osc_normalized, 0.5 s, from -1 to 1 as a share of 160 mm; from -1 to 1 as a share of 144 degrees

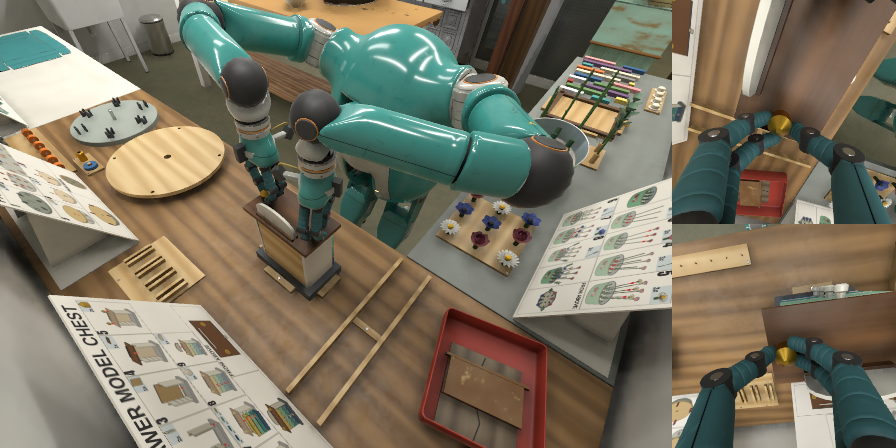R 450 -13 204, 0 0 -100, 8 100 0, 15, tips 0 -17 145, 12 12 145, -12 18 147. L 449 142 203, 0 0 -100, -94 -33 -1, 12, tips 0 13 145, 12 -21 148, -12 -11 145. Base. Camera 728 418 668, -50 -42 -76, -66 75 1

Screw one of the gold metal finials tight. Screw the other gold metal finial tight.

[0.000, 0.000, 0.000, 0.000, 0.000, 0.000, 0.64, 0.000, -0.077, 0.021, 0.000, 0.033, 0.005, 0.000, 0.080, 0.020, 0.000, 0.000, 0.000, 0.000, 0.000, 0.000, 0.64, 0.000, 0.060, 0.013, 0.000, -0.096, 0.020, 0.000, -0.025, -0.002, 0.000, 0.000, 0.000]
